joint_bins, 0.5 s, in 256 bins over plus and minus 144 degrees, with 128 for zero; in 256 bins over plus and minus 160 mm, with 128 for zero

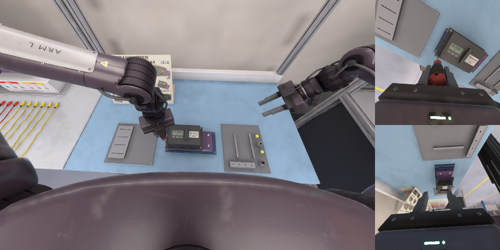R joints 103 79 -106 94 -73 42 20, 447 -326 263, 0 67 -75, -100 0 1, 48. L joints 119 32 -119 130 -65 11 25, 349 105 223, 0 0 -100, 36 -93 0, 33. Torso joints 864. Base. Head 0 60. Camera 122 -2 692, 49 0 -87, 0 -100 0

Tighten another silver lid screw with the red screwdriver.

128 128 128 128 128 128 128 110 132 126 123 129 133 129 72 0 129 128 128 128 128 128
